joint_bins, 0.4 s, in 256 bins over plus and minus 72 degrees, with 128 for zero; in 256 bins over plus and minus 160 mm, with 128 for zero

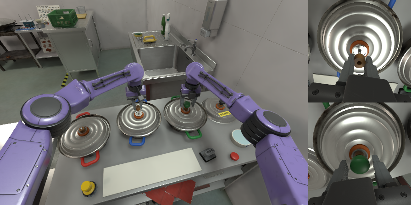R joints 84 23 99 51 -62 -113 -116, 658 -211 154, 0 0 -100, 1 100 0, 54. L joints 102 7 65 50 -36 -96 77, 633 66 170, 0 0 -100, 16 -99 0, 24. Torso joints 762. Base. Camera 132 -3 682, 72 -3 -70, -4 -100 0

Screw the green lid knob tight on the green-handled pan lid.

125 127 135 128 124 124 66 147 128 128 128 128 128 128 128 0 128 128 128 128
